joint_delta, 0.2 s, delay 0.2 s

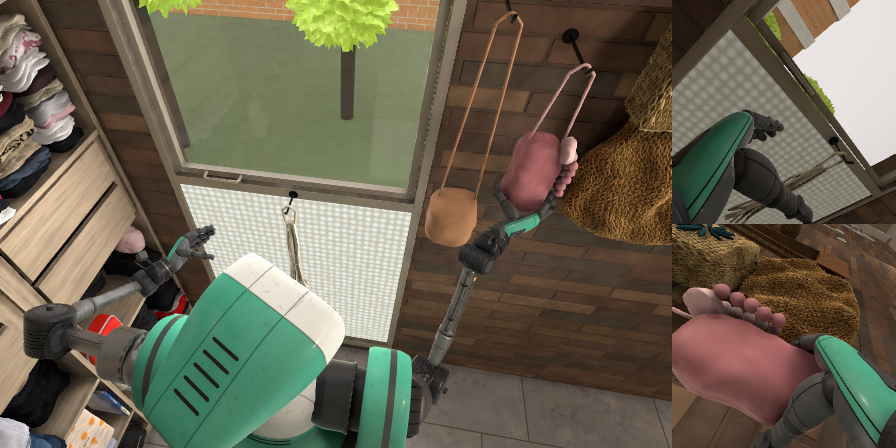R joints 32 16 19 117 -18 -48 114, 559 -479 1312, 96 1 27, 1 -100 0, 96, tips 15 -15 121, 21 109 122, 4 112 122, -12 112 119, -28 109 99. L joints 78 88 -112 94 -129 -44 -63, 493 367 1006, 38 -93 0, -93 -38 0, 96, tips 15 12 123, 21 -106 124, 4 -106 125, -13 -107 122, -28 -104 102. Torso joints 294. Camera -243 -165 2003, 66 12 -74, 18 -98 0

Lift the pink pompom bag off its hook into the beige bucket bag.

R500500500500500500500496t500509504i500489503m500486504r500487503l500489506
